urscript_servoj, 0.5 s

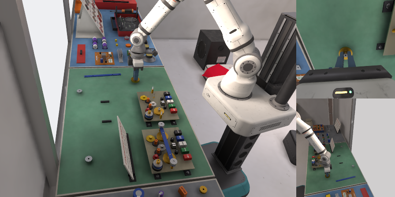R joints 36 37 111 0 32 -26, 461 -294 32, 0 1 -100, 18 98 1, 11. Torso joints 531. Base. Camera 852 659 730, -35 -69 -63, -92 37 10
servoj([0.6335, 0.6418, 1.9404, 0.0079, 0.5656, -0.4581])
rq_move(229)
set_torso([0.531])
set_base([0.000, 0.000, 0.0000])

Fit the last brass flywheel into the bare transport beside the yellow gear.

servoj([0.5029, 0.4377, 2.1028, 0.0092, 0.6080, -0.3283])
rq_move(255)
set_base([0.000, 0.000, -0.0001])
